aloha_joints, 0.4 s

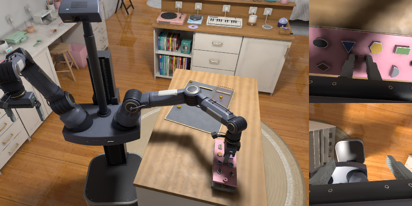R joints -12 10 14 67 -22 110 20, 397 -203 1284, 0 0 -100, 0 -100 0, 110. L joints -97 -60 -91 52 -77 96 -135, 377 678 957, 6 -7 -100, -97 24 -7, 24. Torso joints 531. Base. Camera 1144 317 1983, -76 1 -65, 2 100 -1
[-1.697, -1.045, -1.597, 0.909, -1.352, 1.675, -2.351, 0.22, -0.211, 0.182, 0.245, 1.173, -0.381, 1.927, 0.346, 1.00, 0.531, 0.000, 0.000, 0.000]

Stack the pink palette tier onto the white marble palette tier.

[-1.695, -1.054, -1.602, 0.916, -1.357, 1.664, -2.348, 0.22, -0.211, 0.182, 0.245, 1.173, -0.381, 1.927, 0.346, 1.00, 0.531, 0.000, 0.000, 0.000]
